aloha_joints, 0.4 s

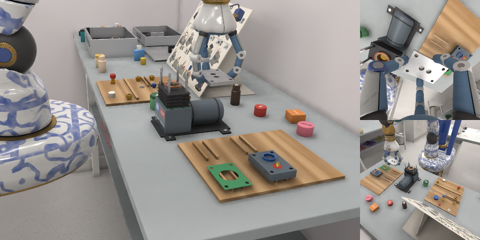R joints 1 14 -10 103 3 61 75, 480 -75 170, 2 0 -100, 3 -100 0, 60, tips 0 -35 146, 34 19 146, -34 20 147. Torso joints 541. Base. Camera 167 -825 406, 28 87 -40, 96 -29 3
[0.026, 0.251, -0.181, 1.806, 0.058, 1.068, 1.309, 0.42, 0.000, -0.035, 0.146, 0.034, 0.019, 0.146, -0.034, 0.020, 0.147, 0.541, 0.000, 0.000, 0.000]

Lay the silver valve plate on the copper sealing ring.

[-0.070, 0.039, -0.141, 2.002, 0.007, 1.094, 1.470, 0.32, 0.000, -0.027, 0.144, 0.014, 0.013, 0.140, -0.015, 0.014, 0.141, 0.541, 0.000, 0.000, -0.001]
